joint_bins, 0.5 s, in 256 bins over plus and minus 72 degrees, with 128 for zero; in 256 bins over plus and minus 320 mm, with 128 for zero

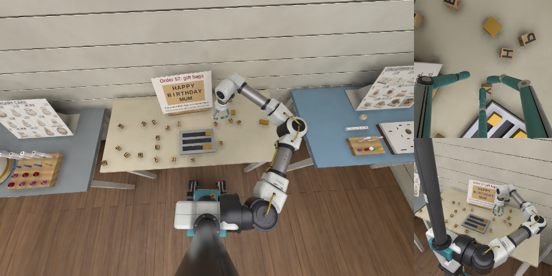R joints 98 32 -86 85 -91 93 42, 603 -79 61, 6 2 -100, -98 -18 -6, 34, tips 0 -38 200, 13 8 200, -15 8 200. Torso joints 279. Base. Camera 119 -5 918, 36 1 -93, 1 -100 0

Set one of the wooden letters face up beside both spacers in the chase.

126 118 128 78 126 125 78 50 128 128 128 128 128 128 128 128 128 128 128 128 128
